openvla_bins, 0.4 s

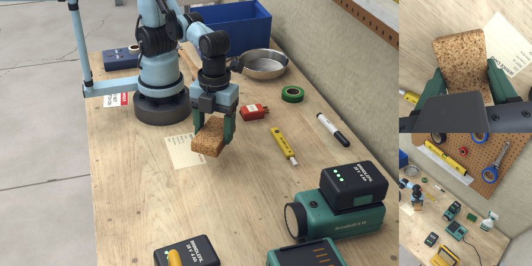R 32 1 1038, 1 83 56, -90 -23 37, 61. Camera 699, -3 -80 -60

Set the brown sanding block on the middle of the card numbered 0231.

97 116 142 124 56 74 153
